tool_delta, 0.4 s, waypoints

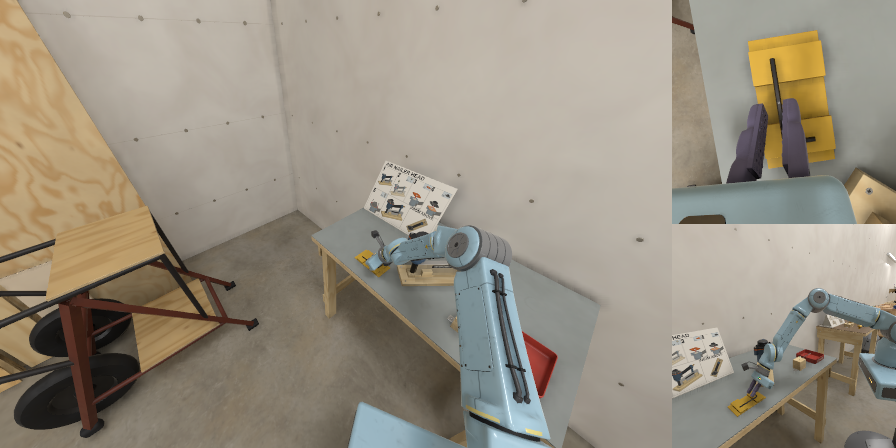R 164 725 668, -35 75 56, 74 -14 65, 15. Camera 1582, 0 63 78, 100 0 0

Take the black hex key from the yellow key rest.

R477493525499500502499
